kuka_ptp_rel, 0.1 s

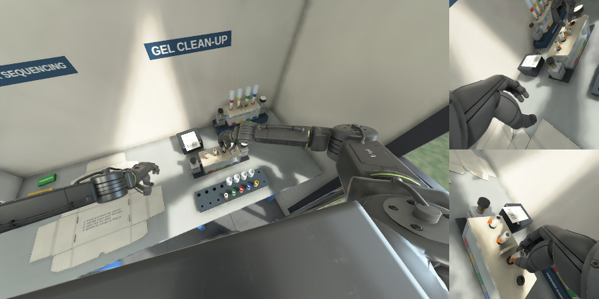R joints 56 45 -86 100 39 -41 36, 522 -117 941, 3 2 -100, 83 56 4, 8, tips 12 29 104, 20 49 106, 6 49 105, -8 36 47, -18 35 43. L joints 74 66 -111 130 21 -51 73, 416 196 983, 1 1 -100, -95 31 -1, 34, tips 13 -16 104, 20 -62 105, 5 -62 105, -9 -34 55, -18 -33 50. Torso joints 873. Base. Head -14 56. Camera 122 -17 1531, 54 -13 -83, -24 -97 0

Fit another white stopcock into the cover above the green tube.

R: PTP_REL {A1 -0.38, A2 -0.10, A3 0.02, A4 -0.17, A5 -0.44, A6 0.20, A7 0.16}
R: GRIP(0.0)
L: GRIP(33.8)
